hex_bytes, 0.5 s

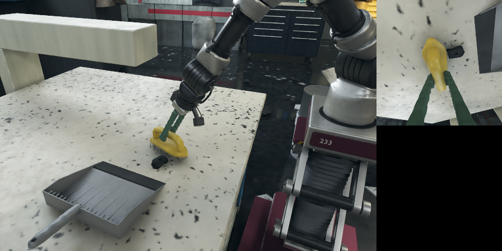R -59 449 750, -36 87 32, -66 0 -75, 23. Camera 1309, 1 48 87, 100 -2 0

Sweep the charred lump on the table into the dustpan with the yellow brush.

7FBC13809800800800FF7
